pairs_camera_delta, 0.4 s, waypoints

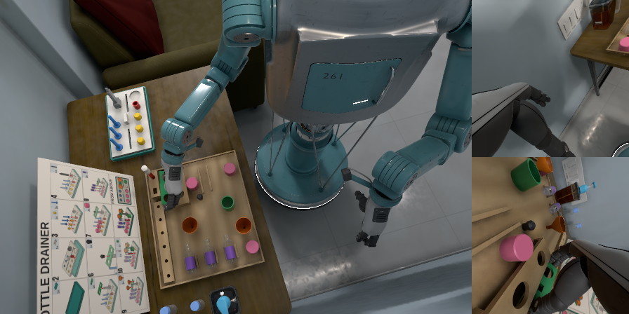R -216 112 985, -43 44 79, 18 90 -40, 74, tips 14 1 124, 23 90 125, 7 90 125. L 326 157 818, 7 11 99, -3 -99 11, 96, tips 15 12 123, 21 -106 124, 4 -106 125. Base. Camera 1717, -7 -39 -92

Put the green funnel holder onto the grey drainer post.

R: position x=-2 y=-1 z=-2 rotation rx=-1.5 ry=-7.9 rz=+2.9 grip=-15 thumb thumb_x=+0 thumb_y=+12 thumb_z=+0 index index_x=+0 index_y=-6 index_z=+1 middle middle_x=+0 middle_y=-5 middle_z=+0 | L: position x=+0 y=+0 z=+0 | base forward=+0 left=+0 turn_left=+0.0
